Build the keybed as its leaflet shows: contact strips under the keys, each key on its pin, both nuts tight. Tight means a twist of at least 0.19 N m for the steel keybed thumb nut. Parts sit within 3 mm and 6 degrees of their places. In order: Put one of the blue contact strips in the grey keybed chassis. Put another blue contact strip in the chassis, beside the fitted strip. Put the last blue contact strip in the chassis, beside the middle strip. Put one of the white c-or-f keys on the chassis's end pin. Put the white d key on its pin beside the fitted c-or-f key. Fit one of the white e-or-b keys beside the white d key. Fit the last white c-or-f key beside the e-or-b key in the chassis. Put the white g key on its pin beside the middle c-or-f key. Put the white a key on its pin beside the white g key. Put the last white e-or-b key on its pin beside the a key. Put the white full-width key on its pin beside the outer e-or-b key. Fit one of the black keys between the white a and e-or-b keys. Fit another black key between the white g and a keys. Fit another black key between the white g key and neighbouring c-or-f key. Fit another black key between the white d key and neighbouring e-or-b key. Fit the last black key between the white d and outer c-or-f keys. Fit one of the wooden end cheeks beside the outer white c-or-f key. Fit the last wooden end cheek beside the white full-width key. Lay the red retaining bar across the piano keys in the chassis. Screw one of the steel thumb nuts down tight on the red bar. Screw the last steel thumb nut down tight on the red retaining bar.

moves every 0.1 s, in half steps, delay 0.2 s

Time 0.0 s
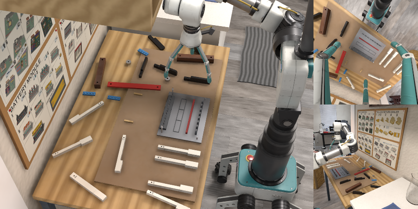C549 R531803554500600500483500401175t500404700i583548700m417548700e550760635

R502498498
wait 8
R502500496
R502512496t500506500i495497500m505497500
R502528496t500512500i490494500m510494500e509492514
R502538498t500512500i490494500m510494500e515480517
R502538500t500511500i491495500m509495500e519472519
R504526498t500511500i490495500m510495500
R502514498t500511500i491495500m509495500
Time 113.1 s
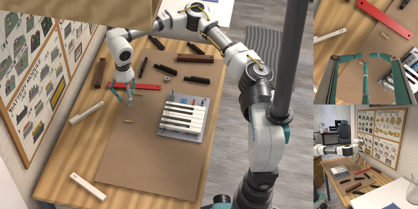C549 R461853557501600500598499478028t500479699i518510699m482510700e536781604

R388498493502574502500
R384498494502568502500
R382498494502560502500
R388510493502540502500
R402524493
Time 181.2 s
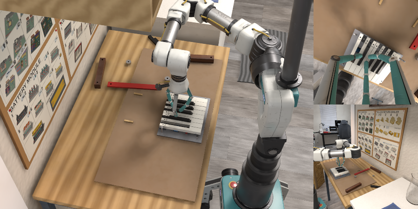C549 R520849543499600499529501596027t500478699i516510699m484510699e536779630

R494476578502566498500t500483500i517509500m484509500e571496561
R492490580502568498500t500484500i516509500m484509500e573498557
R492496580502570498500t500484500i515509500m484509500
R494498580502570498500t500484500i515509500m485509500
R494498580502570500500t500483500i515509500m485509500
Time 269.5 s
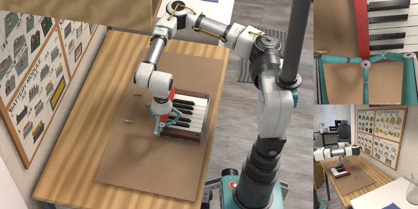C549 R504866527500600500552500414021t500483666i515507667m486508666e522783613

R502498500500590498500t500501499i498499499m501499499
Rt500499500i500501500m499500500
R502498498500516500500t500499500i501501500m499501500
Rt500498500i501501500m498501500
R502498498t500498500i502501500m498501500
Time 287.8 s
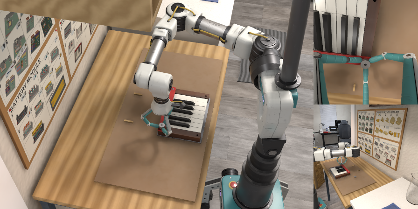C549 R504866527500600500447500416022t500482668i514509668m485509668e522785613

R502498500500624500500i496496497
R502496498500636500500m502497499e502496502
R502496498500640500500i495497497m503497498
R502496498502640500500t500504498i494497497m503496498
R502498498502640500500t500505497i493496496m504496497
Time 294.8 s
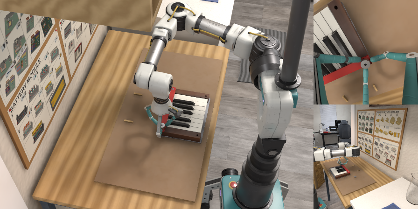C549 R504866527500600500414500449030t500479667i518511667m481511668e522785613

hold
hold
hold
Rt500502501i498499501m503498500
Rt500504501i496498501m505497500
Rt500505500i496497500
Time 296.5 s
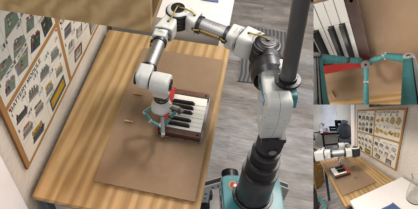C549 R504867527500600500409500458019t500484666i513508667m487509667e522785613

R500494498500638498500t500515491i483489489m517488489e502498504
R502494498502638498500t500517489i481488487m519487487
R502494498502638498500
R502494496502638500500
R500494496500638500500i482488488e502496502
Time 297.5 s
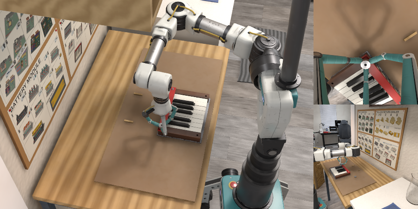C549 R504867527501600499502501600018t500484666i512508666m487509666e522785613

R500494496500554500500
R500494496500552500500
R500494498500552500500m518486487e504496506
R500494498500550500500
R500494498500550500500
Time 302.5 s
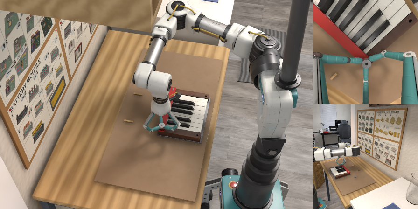C549 R503867527501600499502499400018t500485666i517505667m489507665e522784613

hold
hold
Ri472497484m514487490
R506494496
R502498498500500500500
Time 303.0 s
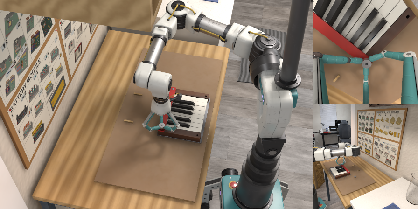C549 R503867527500600499496499400018t500485666i517506667m489507665e522784614

hold
hold
Ri471497484m514487491
R502498498500500500500
hold
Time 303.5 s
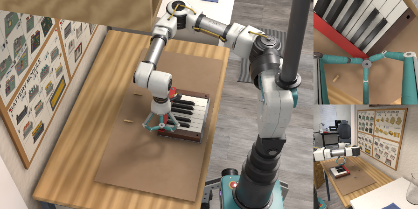C549 R503867527500600498497498400018t500486666i517506667m489507665e523784614

hold
Rt500514492i471498483
Rt500513493i473495484m514488491
Rt500506497i487497494m507494497
Rt500499500i499499501m500500501
Ri500500501m499500500
Rt500499500i500502500m498500500
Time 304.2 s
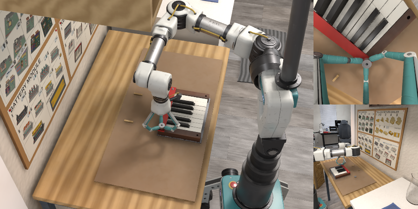C549 R503867527500600498498498400020t500485666i519506667m489508666e523784614

Rt500499499i500502499
Rt500497499i501502499m498501499
Rt500494500i502504499m493503500
Rt500494501i502504500m493503501
Rt500497502i500503501m496502502
hold
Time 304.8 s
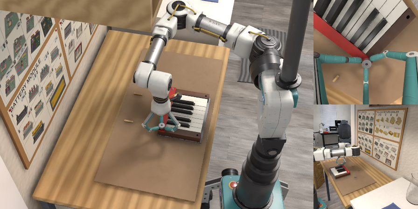C549 R503867527500600498497498400031t500479666i521510667m483510666e523784614

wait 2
R502496498
R504476498502504500500
R506454502
R507434518502506500500
R508428542502506500500
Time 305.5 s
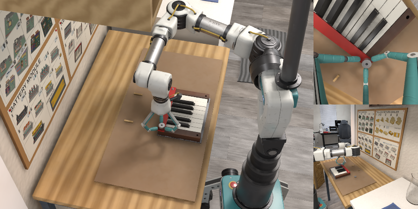C549 R503864527500600499496499400034t500477668i520512668m480511668e523782614

R510444574500510500500
R513464600500514500500
R516484617500516500500
R516492623502516500500e593506596
R514496623502516500500e598504589
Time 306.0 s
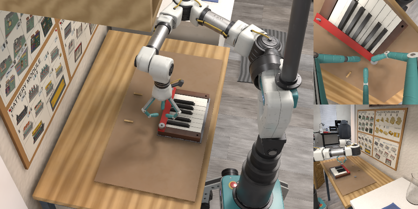C549 R505854540500600499489499401034t500477668i520512668m480511668e534779628

R514498623502518500500
R514498623502518500500
R516498625502518500500
R514498625502518500500
R514498625502518500500
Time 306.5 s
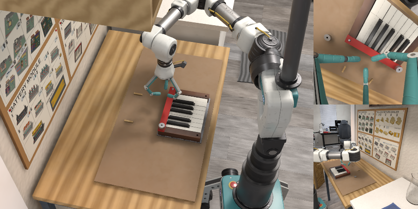C549 R508853570499600499475499403034t500477668i520512668m480511668e556781646

R514500623502516500500
R514504619502516500500
R513522603502514500500
R512540582502512500500
R506554552
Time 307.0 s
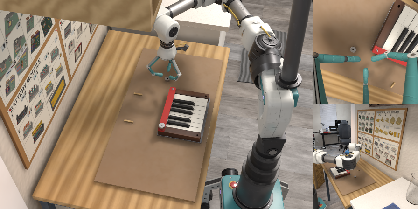C549 R510854595499600499464499407034t500477668i520512668m480511668e577785655

R503552526
R502536508
hold
hold
hold
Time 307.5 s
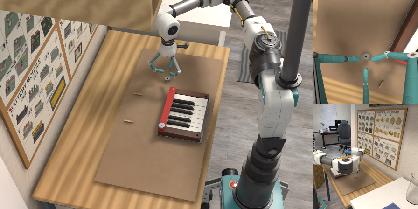C549 R511864604500600500461500408034t500477668i520512668m480511668e582787657

hold
hold
R500496496
hold
hold
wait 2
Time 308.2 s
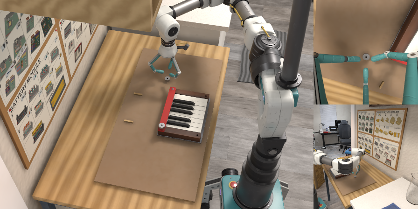C549 R511864604500600500461500408034t500477668i520512668m480511668e582787657

R502516496
R502534496
R502552496
R502554496e498504500
R502548496
R502538496
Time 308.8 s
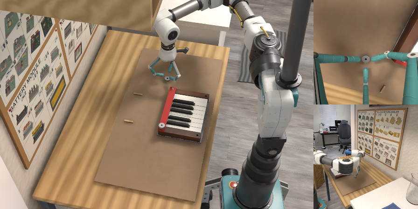C549 R511872604500600500461500408034t500477668i520512668m480511668e581789656

R502522498
R502510498
hold
Rt500503500i497498500m502498500
Rt500505500i495497500m504497500
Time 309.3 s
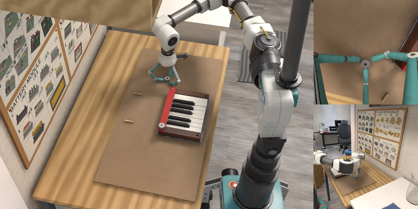C549 R511877603500600500461500408034t500477668i520512668m480511668e581789656

Rt500505500m504497500
Rt500505500i495497500m505498500
Rt500502499i498499499m502499499
Rt500504497i495497497m504498497
Rt500506496i493496495m507496495
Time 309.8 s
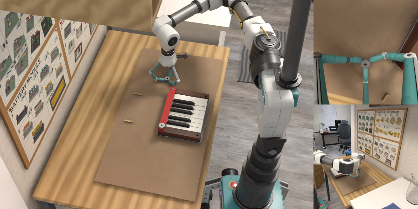C549 R511877604500600500461500408022t500483668i515509668m485509668e581789656

hold
Rm506496497
hold
hold
R502476498
R502452498
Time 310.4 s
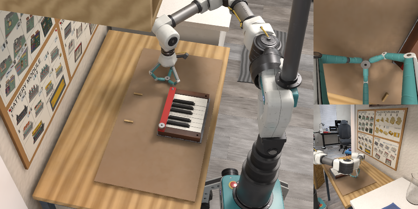C549 R511877603500600500461500408021t500484666i514508667m486508666e581789656

R502426498
R502412496500498500500
R502412494500486500500
R504418492500468498500
R504438490500448498500
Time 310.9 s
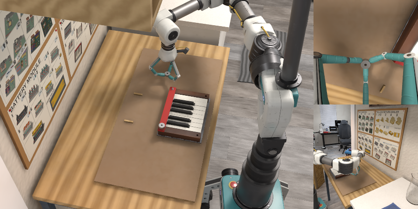C549 R510865603499600500461500408021t500484666i514508667m486508666e582787657

R503456488500434498500
R503470488500428500500
R505478486500424500500
R505482486500424500500
R505486486500424500500e498492500
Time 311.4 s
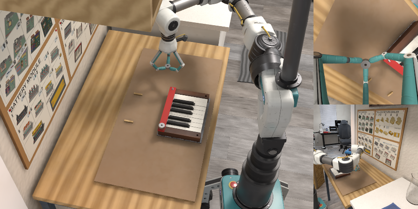C549 R511854602500600500502500400021t500484666i514508667m486508666e581785656

R503488488500424500500
R503488488500424500500
R505490486500424500500
R505492486500424500500
R505492486500424500500
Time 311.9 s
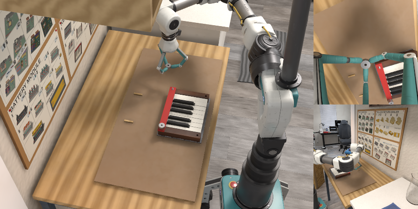C549 R512852599500600500556499417021t500484666i514508667m486508666e579784656

R505492486500422500500
R503492486500422502500
R503494486500424502500
R503496488500424500500
R505496488500424500500e500494500
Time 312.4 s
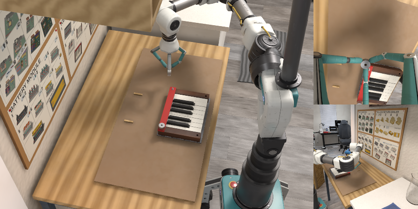C549 R512851597500600500592500461021t500484666i514508667m486508666e578784656

R503496486500424500500
R505494486500424500500
R505496486500424500500
R505496488500424500500
R503498486500424500500
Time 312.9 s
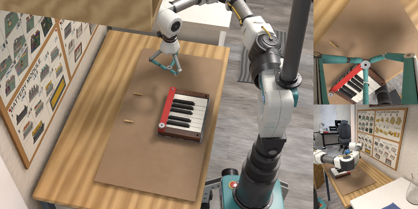C549 R513850594500600500599500516021t500484666i514508667m486508666e576783655

R505496486500422500500
R503498486500422500500
R505498486500422500500
R505498486500424500500
R505496486500424500500e502494502
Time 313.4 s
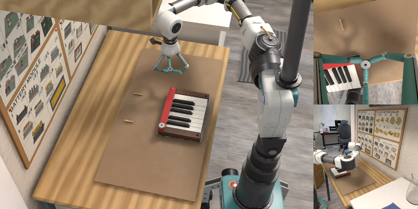C549 R513850592501600500574499567021t500484666i514508667m486508666e575784654

R503496488500424500500
R503496488498424500500
R505498486498424500500
R505498486500424500500
R505498486500424502500
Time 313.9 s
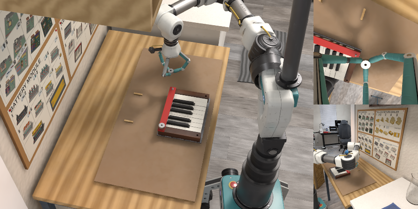C549 R514850589501600500526500597021t500484666i514508667m486508666e573783654

R505498486500424500500
R503500486500424500500
R503500486500424500500
R503500486500422500500e498500500
R505500488500422500500e500498500
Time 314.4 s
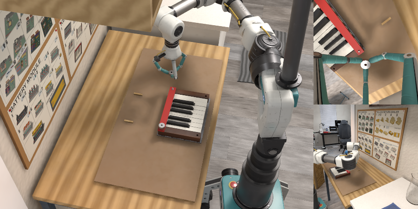C549 R515851587500600500470500595021t500484666i514508667m486508666e572784653

R505500488500424500500e500500500
R505502488500424500500e502498500
R505502486500424500500
R505504486500424500500
R505508486500424500500
